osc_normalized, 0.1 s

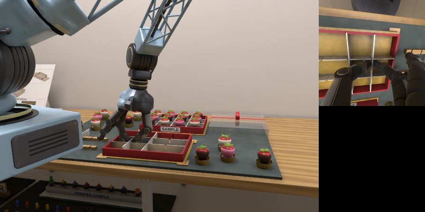R 501 21 47, -6 14 -99, -33 93 16, 3, tips 0 -13 175, 30 99 175, 0 13 177, -30 108 171. Camera -206 -567 353, 81 54 -21, 55 -83 -2

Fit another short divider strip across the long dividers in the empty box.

[-0.027, 0.065, 0.067, 0.000, 0.000, 0.000, 0.78, 0.000, 0.000, 0.000, 0.000, 0.039, -0.026, 0.000, 0.000, 0.000, 0.000, 0.018, -0.012]
